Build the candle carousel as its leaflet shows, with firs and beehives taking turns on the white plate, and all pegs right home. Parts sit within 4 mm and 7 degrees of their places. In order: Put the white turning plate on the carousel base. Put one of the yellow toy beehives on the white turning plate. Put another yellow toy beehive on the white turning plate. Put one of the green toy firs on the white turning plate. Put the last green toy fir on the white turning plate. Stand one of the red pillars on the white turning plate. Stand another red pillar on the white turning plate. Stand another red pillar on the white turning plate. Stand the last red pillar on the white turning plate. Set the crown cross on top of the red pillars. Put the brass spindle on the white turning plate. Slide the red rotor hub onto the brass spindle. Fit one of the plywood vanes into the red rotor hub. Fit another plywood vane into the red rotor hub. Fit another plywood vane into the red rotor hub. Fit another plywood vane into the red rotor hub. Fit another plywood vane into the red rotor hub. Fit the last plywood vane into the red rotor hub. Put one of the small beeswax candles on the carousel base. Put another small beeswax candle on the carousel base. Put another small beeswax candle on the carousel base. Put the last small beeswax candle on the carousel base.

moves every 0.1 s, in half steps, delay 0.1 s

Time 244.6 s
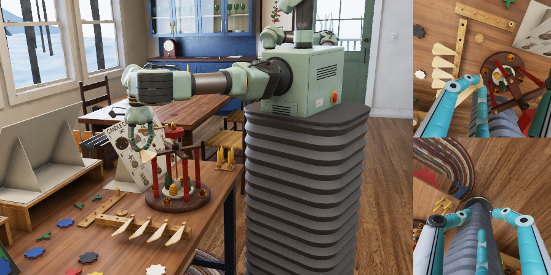C517 R572577705500600500596500471044t500470646i526515647m474515647e642528708 L441599560497600503449496586080t500618621i511494648m489494648e465536491

L585410579501406499500
L583410581500406500500
L583412578500404500500e469442591
L578420572500404497500e473446590
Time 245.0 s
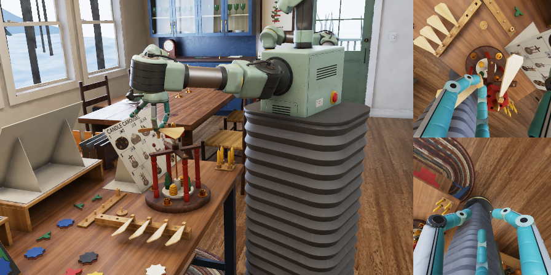C517 R572577705500600500596500471044t500470646i526515647m474515647e642528708 L454585573496600501413496549080t500618621i511494648m489494648e460529502

L571434565500404497500e479450584
L563456556500416497500e482468579
L556482552501434499500
L545516538501458499500
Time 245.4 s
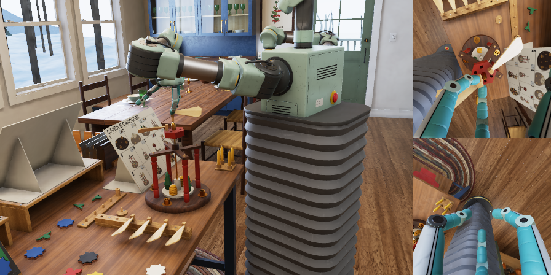C517 R572577705500600500596500471044t500470646i526515647m474515647e642528708 L466573584496600499400496499080t500618621i511494648m489494648e456521515

L532542527
L518552513
L508548506
L503530500
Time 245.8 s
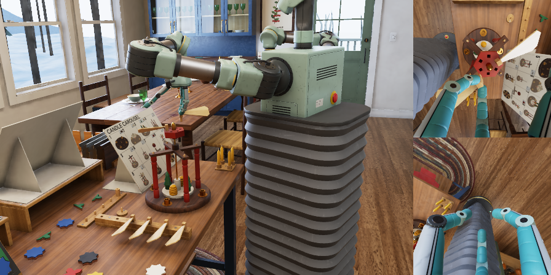C517 R573577705500600500596500471044t500470646i526515647m474515647e642528707 L472578590497600498402496481080t500618621i511494648m489494648e454523523

L503514497500500500500
hold
hold
hold
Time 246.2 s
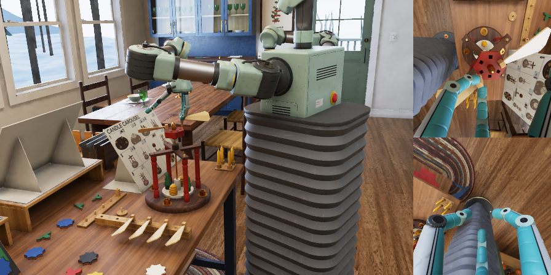C517 R572577705500600500596500471044t500470646i526515647m474515647e642528707 L472582590497600498402497481080t500618621i511494648m489494648e453525523

hold
hold
L500500497
L499500496
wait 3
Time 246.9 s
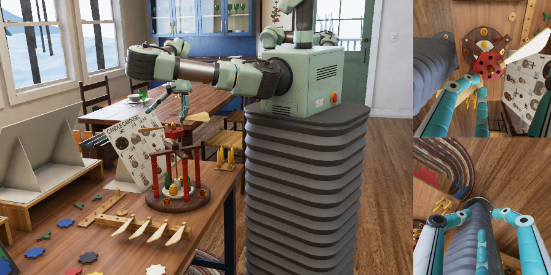C517 R572577705500600500596500471044t500470646i526515647m474515647e642528708 L472582590497600498402497481080t500618621i511494648m489494648e453525523

hold
L500498497501500499500
L496500496503500497500
L492502491507502496500
L489502491507502496500
L492506491
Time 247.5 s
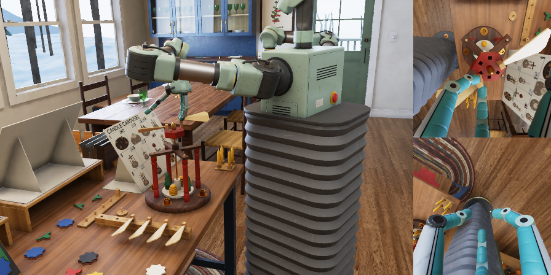C517 R572577705500600500596500471044t500470646i526515647m474515647e642528708 L471583589498600499402498481080t500618621i511494648m489494648e454526522

L497508494
L500510497
L501508499
L501506499
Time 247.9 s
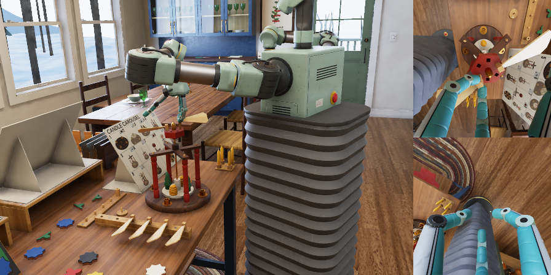C517 R572577705500600500596500471044t500470646i526515647m474515647e642528707 L470584589499600502402500481080t500618621i511494648m489494648e454528519

L503504497
L503506497
L503510497
L503512497
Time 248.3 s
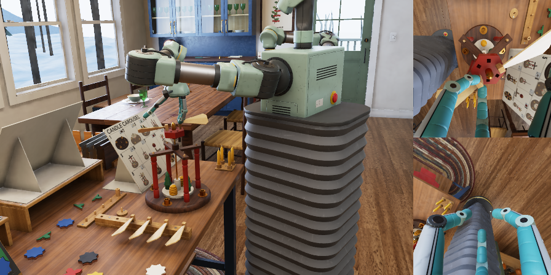C517 R572577705500600500596500471044t500470646i526515647m474515647e642528708 L470585589499600502402500481080t500618621i511494648m489494648e454528519

L503514497
L503514497
L501512499
L501508499
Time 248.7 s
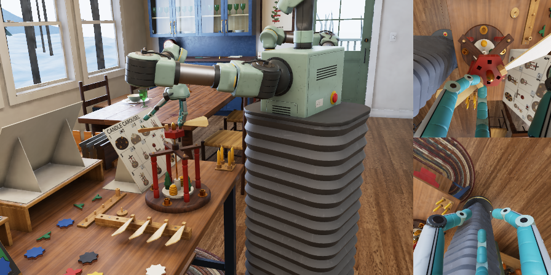C517 R572577705500600500596500471044t500470646i526515647m474515647e642528707 L470588589499600502402500481080t500618621i511494648m489494648e454530519

hold
hold
hold
Lt500501499i504497500m496497500
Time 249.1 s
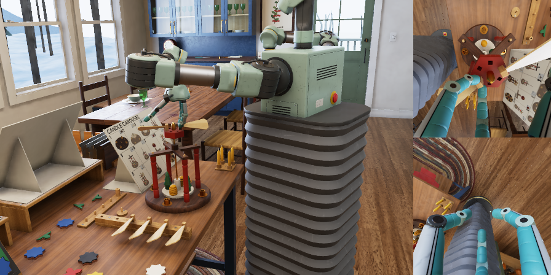C517 R573577705500600500596500471044t500470646i526515647m474515647e642528708 L470589589499600502402500481080t500618621i511494648m489494648e453530519

hold
Li504497500m496497500
Li505498499m495498499
Lt500499501i505498500m495498500
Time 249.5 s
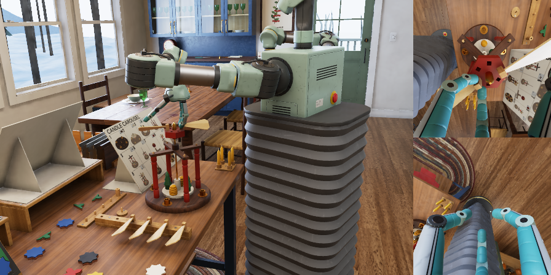C517 R572577705500600500596500471044t500470646i526515647m474515647e642528708 L470589589499600502402500481086t500619621i515491648m485491648e453530519

Li504498499m496498499
hold
Lt500501499
hold
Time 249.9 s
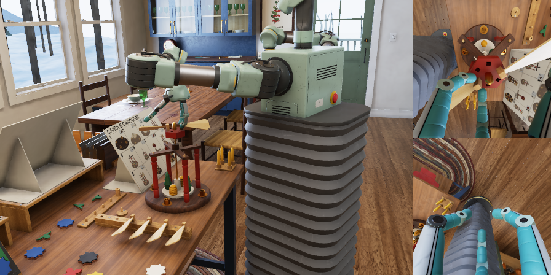C517 R572577705500600500596500471044t500470646i526515647m474515647e642528707 L470589589499600502402500481092t500618622i519489647m481489647e453530519

hold
L501490499t500499501
L501482499t500499501
L503472497
L501466496500502500500t500501500
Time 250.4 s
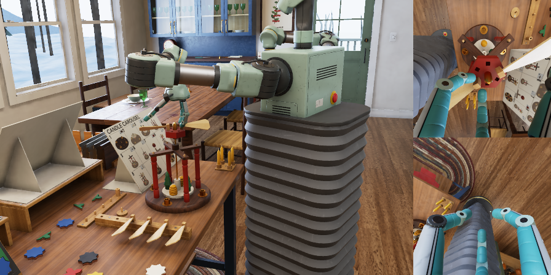C517 R572577705500600500596500471044t500470646i526515647m474515647e642528707 L470588589499600502402500481093t500618621i520489647m480489647e453530519

L495466486500512500500t500501499
L485472473500524500500
L468484447500550500500
L455496424499572501500t500500501
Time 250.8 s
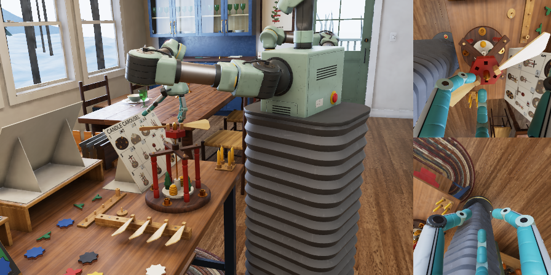C517 R572577705500600500596500471044t500470646i526515647m474515647e642528707 L469583587499600502401500489093t500618621i520489647m480489647e454528517

L444504407500588503500
L440508400500596503500
L437510397500600503500
L438510396499602504500
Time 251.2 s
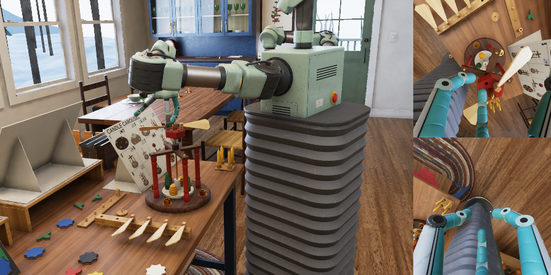C517 R572577705500600500596500471044t500470646i526515647m474515647e642528708 L460584573500600502406499535093t500618622i520489647m480489647e459530503

L438510396500604506500
L440508397501604504500
L438508398501604504500
L440510400500602503500
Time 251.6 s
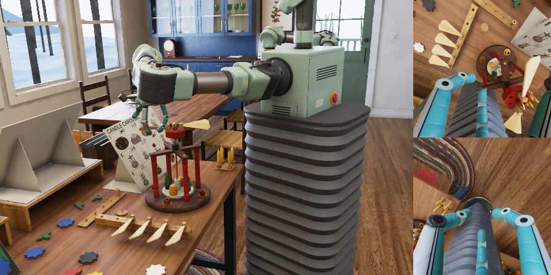C517 R572577705500600500596500471044t500470646i526515647m474515647e642528708 L449585556500600503440497580093t500618622i520489647m480489647e467535488

L442516406500602503500
L448522411500602503500
L455530421500602503500
L459540431501598504500
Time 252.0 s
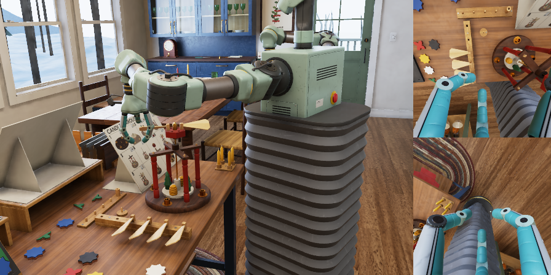C517 R572577705500600500596500471044t500470646i526515647m474515647e642528708 L440588542501600504492496600093t500618622i520489647m480489647e474541480

L464564440500574503500
L467592446501544501500
L477616461
L488632476
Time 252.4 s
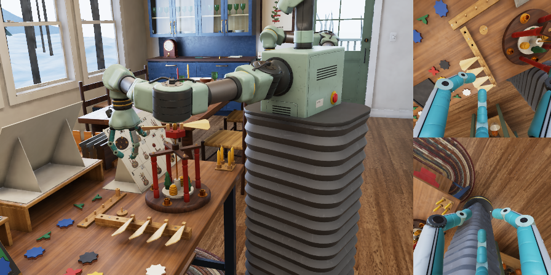C517 R572577705500600500596500471044t500470646i526515647m474515647e642528708 L434600532502600504530495595093t500618622i520489647m480489647e477545476

L497638491
L501640501
L504634504500500503500
L504626504t500501499
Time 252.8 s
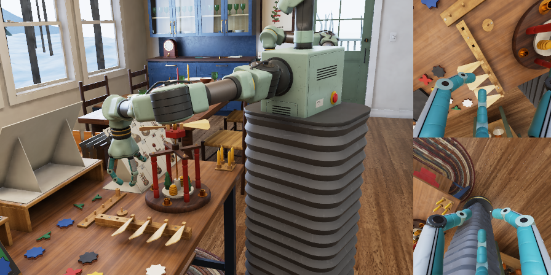C517 R572577705500600500596500471044t500470646i526515647m474515647e642528708 L432622531503600504532495595093t500618622i520489647m480489647e477546476

L506610506
L504594504
L504572504t500499501
L504552501t500499501
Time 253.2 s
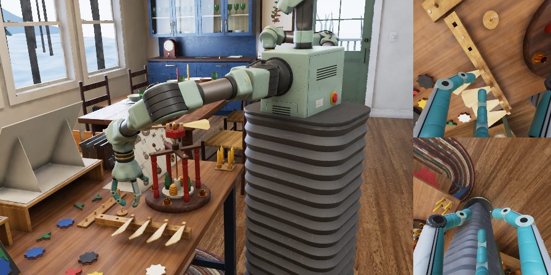C517 R572577705500600500596500471044t500470646i526515647m474515647e642528708 L433640531502600504532496595093t500618621i520489647m480489647e472546481

L504530501
Lt500501499
hold
hold
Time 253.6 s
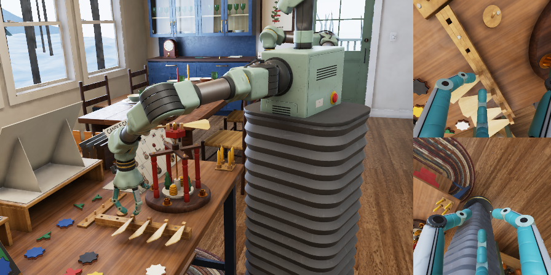C517 R572577705500600500596500471044t500470646i526515647m474515647e642528708 L433646532502600504531495595093t500618622i520489647m480489647e470547484

Lt500500501
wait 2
Lt500500499
Lt500499501
L503496500t500499501
Lt500499501
Lt500500499
Lt500503498
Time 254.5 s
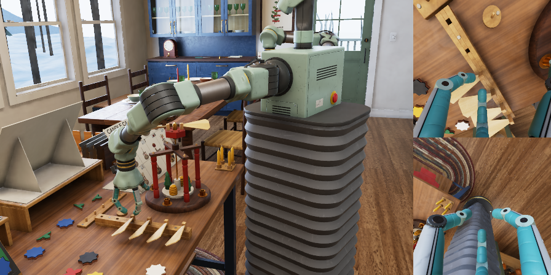C517 R572577705500600500596500471044t500470646i526515647m474515647e642528708 L433646532502600504532495595090t500614626i520489647m480489647e470547484

Lt500503498
Lt500503498
Lt500503497
L503504503t500502498
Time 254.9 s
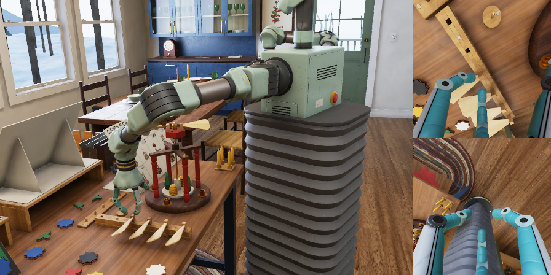C517 R572577705500600500596500471044t500470646i526515647m474515647e642528708 L433646532502600504532495595091t500615625i520489647m480489647e470547484

L505516509500502500500t500503497
L505526511t500501499
L507532510
L503526506
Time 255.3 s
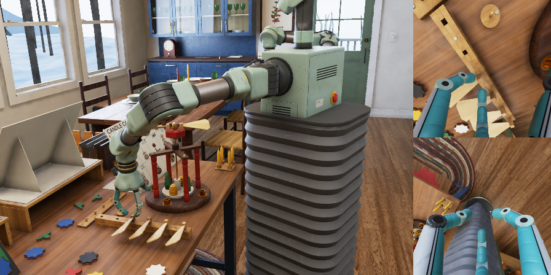C517 R572577705500600500596500471044t500470646i526515647m474515647e642528708 L433649533502600504532495595093t500617622i520489647m480489647e469548486

hold
L503504500
hold
hold
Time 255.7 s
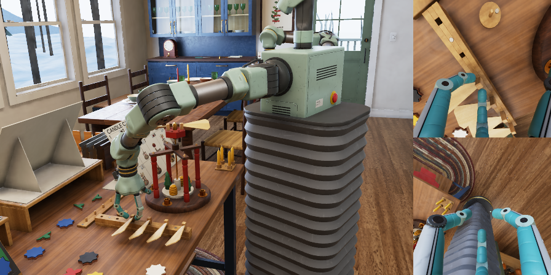C517 R572577705500600500596500471044t500470646i526515647m474515647e642528708 L433652533502600504532495595093t500617622i520489647m480489647e467549488

hold
Li496502501m505502501
Lt500501499
Li496502500
Li495503500m505503500
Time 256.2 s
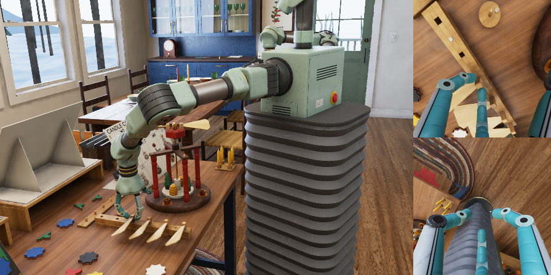C517 R572577705500600500596500471044t500470646i526515647m474515647e642528708 L434652533502600504532495595089t500618622i518490648m483490648e467549488

Lt500499500i495503499m506504499
Lt500499501i495503500m506504499
Lt500501499i494503499m505503499
Lt500503498i494503499m508504497
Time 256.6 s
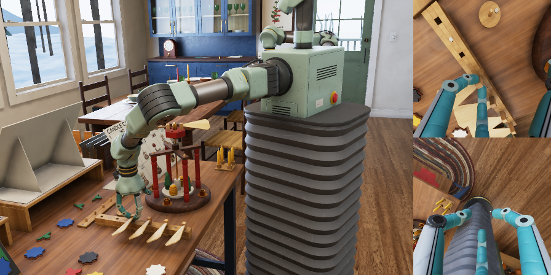C517 R572577705500600500596500471044t500470646i526515647m474515647e642528708 L434652533502600504532495595080t500615625i513493648m488493648e467549488

Lt500502498i492502498m509504496
Lt500499500i490502497m511504495
Li488502495m511503495
Lt500501499i488501495
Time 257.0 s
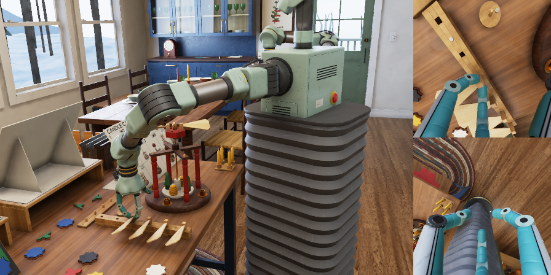C517 R572577705500600500596500471044t500470646i526515647m474515647e642528708 L434652533502600504532495595080t500617622i512494649m489495648e467549488

Lt500503498i487500495m512502495
hold
L503492500
L503482500
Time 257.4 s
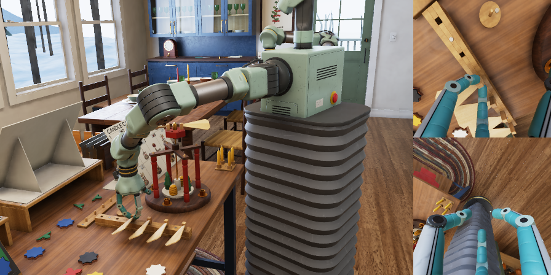C517 R572577705500600500596500471044t500470646i526515647m474515647e642528708 L434652533502600504532495595079t500616623i512494648m489494648e467549488

L501470499
L501458499
L504442501
L506424506
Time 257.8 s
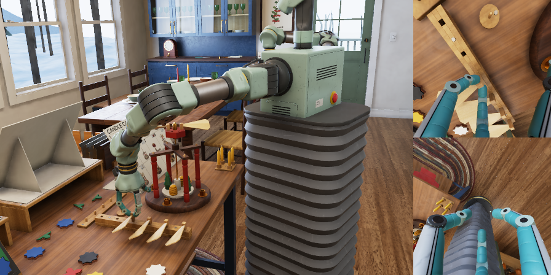C517 R572577705500600500596500471044t500470646i526515647m474515647e642528708 L433648533502600505532495595079t500616624i512494649m488494648e469548486

L510412513499492501500
L515410524500478500500
L522416534499456499500
L526426542499432499500
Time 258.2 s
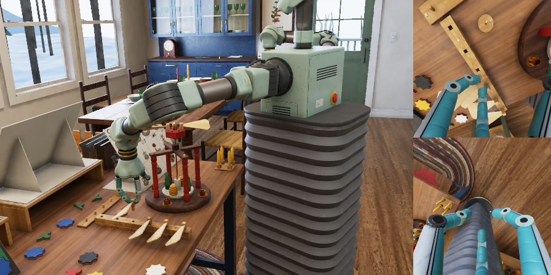C517 R572577705500600500596500471044t500470646i526515647m474515647e642528708 L434636535501600504529496596079t500616624i512494649m488494648e472546482

L530430549500412500500
L534428556499402501500
L538424563499398501500
L541420566500398500500
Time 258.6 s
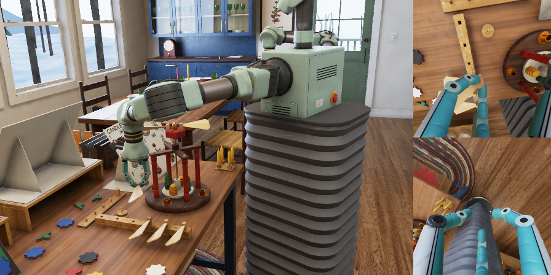C517 R572577705500600500596500471044t500470646i526515647m474515647e642528708 L439625542499600504487496599079t500616624i512494649m488494648e473545481

L541420566500398500500
L541420566500398500500
L541420569499398499500
L541420569499398499500e459470559
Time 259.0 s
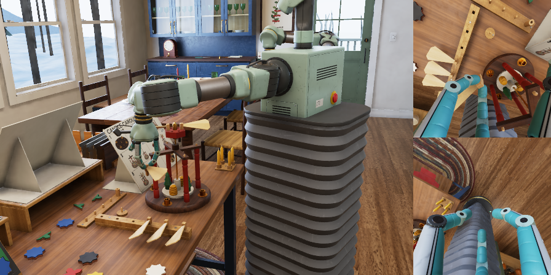C517 R572577705500600500596500471044t500470646i526515647m474515647e642528708 L445612553497600502436496577079t500616624i512493649m488494648e469543485

L541420569499398499500e458466566
L540418567499396499500e459464567
L541420566499396499500e460464574
L541418566499396499500
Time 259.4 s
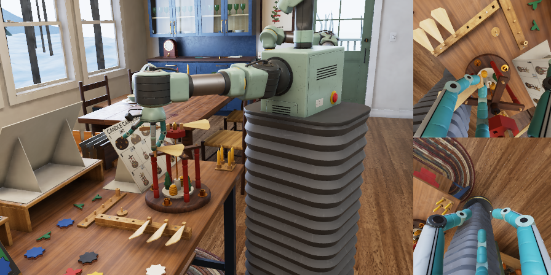C517 R572577705500600500596500471044t500470646i526515647m474515647e642528708 L451600564496600499405497531079t500616624i511493649m488494648e463538494

L541420566499398499500
L541420566499398499500
L540420567500398497500
L540422564500398497500
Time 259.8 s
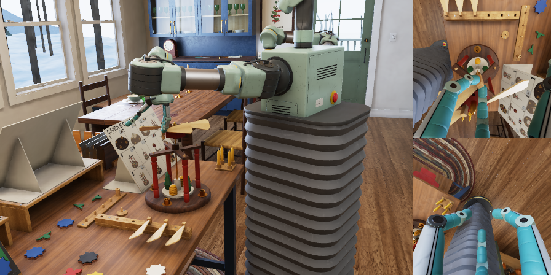C517 R572577705500600500596500471044t500470646i526515647m474515647e642528708 L457587575498600496403497474079t500616624i511493649m488494648e457533506

L534430559500398497500
L530444549500398497500
L527460543500404497500
L529474542500418497500e489492552
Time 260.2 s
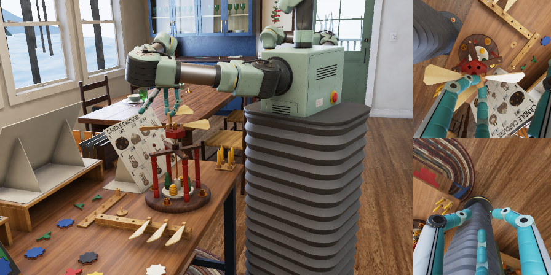C517 R572577705500600500596500471044t500470646i526515647m474515647e642528708 L463576585501600495433497426079t500616624i511493649m488494648e454528518

L526498539499440499500
L522526534
L515548524500486500500
L510552513
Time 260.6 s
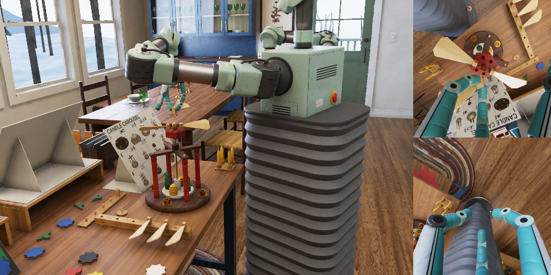C517 R572577705500600500596500471044t500470646i526515647m474515647e642528707 L467574591503600495465497406079t500616624i511493649m488494648e452528526

L504540504
hold
hold
hold
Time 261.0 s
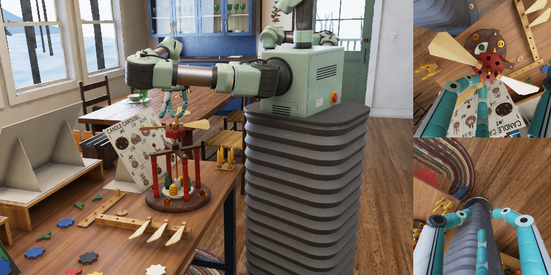C517 R572577705500600500596500471044t500470646i526515647m474515647e642528708 L468582593503600496467497406079t500616624i511493649m488494648e451532527

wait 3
L500498497
hold
L501500496
hold
hold
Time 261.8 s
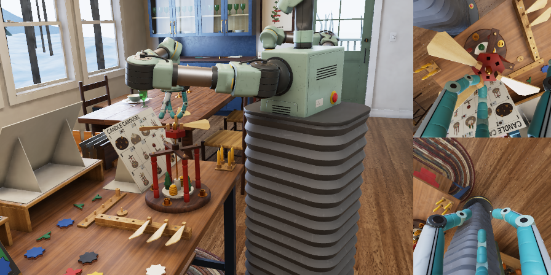C517 R572577705500600500596500471044t500470646i526515647m474515647e642528707 L468582593503600496466497406079t500616624i511493649m488494648e451532527

hold
hold
L504500499499502504500
L507504499497506506500
L509508497497508508500
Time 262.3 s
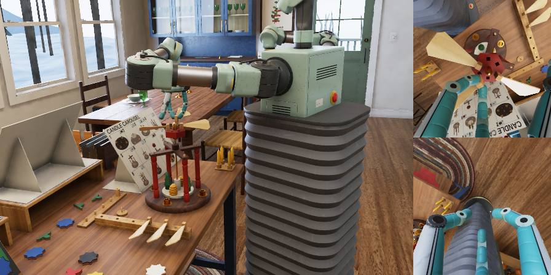C517 R572577705500600500596500471044t500470646i526515647m474515647e642528708 L468582593502600495466497406079t500616624i511493649m488494648e451533527

L506512497497506506500
L503512497
L503510497
L501506499
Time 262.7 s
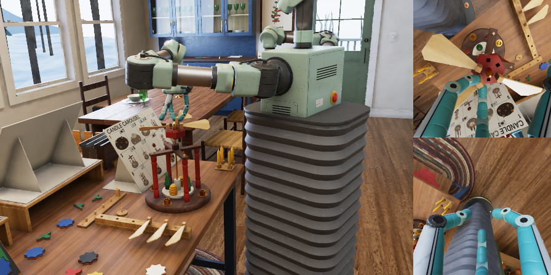C517 R573577705500600500596500471044t500470646i526515647m474515647e642528708 L469584593499600494463494407079t500616624i511493649m488494648e451533528

L501504499
L501506499
L500508497
L501512496
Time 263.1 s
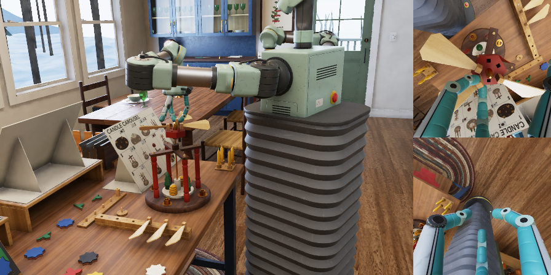C517 R572577705500600500596500471044t500470646i526515647m474515647e642528708 L469586593499600494463494407079t500616624i511493649m488494648e451533529

L501512496
L501512499
L501512499
L501510499
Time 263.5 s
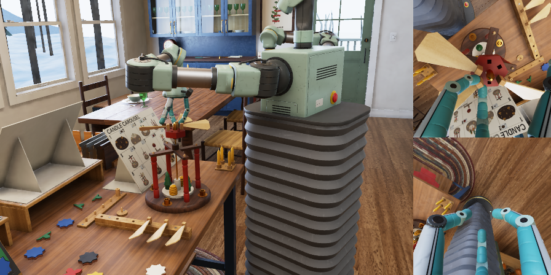C517 R572577705500600500596500471044t500470646i526515647m474515647e642528708 L469588593499600494463494407079t500616624i511493649m488494648e451535528

hold
L501502496
hold
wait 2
Lt500503497i504497500m496497500
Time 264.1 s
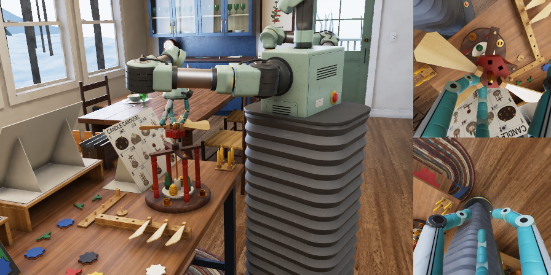C517 R573577705500600500596500471044t500470646i526515647m474515647e642528708 L469589593499600494463494407079t500616624i511493649m489495648e451535528

hold
Lt500502498i504497500m496497500
Li505498499m495498499
L501498499t500499501i505498500m496497500
